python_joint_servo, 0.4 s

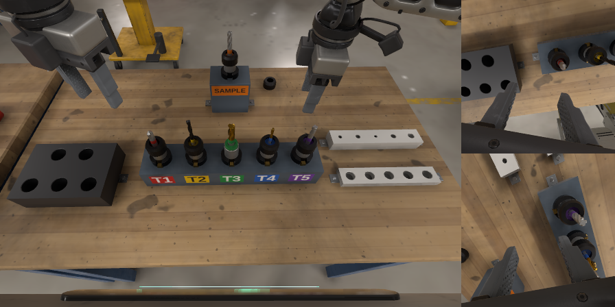R joints 92 40 -95 99 -88 86 -22, 457 -159 193, 0 1 -100, -99 15 0, 53. L joints 99 55 -88 116 -81 95 -140, 387 213 262, 0 -1 -100, -37 -93 1, 53. Torso joints 476. Base. Head 0 57. Camera 110 0 516, 54 0 -84, 0 -100 0
right.servo_j([1.609, 0.691, -1.650, 1.720, -1.542, 1.508, -0.392])
right.gripper.move(0.053)
left.servo_j([1.724, 0.968, -1.540, 2.030, -1.420, 1.666, -2.446])
left.gripper.move(0.053)
torso.move(0.476)
base.move(0.000, 0.000, 0.000)
head.move(-0.002, 0.999)

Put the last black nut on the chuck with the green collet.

right.servo_j([1.578, 0.612, -1.649, 1.554, -1.557, 1.493, -0.772])
left.servo_j([1.731, 1.027, -1.532, 2.028, -1.417, 1.686, -2.439])
head.move(-0.001, 0.997)
